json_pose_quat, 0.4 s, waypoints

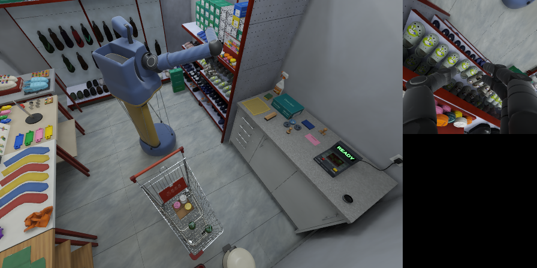R 714 -479 1171, 16 2 -99, -16 99 -1, 56, tips 0 -40 176, 15 38 178, -15 38 178. Base. Camera -902 -1333 2178, 52 31 -80, 53 -85 2
{"arm": {"position": [0.714, -0.479, 1.171], "rotation": [0.081, -0.081, 0.993, 0.004], "gripper": 0.056, "thumb": [0.000, -0.040, 0.176], "index": [0.015, 0.038, 0.178], "middle": [-0.015, 0.038, 0.178]}, "base": [0.000, 0.000, 0.000]}

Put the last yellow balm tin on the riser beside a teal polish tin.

{"arm": {"position": [0.661, -0.476, 1.144], "rotation": [0.086, -0.080, 0.993, 0.008], "thumb": [0.000, -0.040, 0.177], "middle": [-0.015, 0.039, 0.178]}}
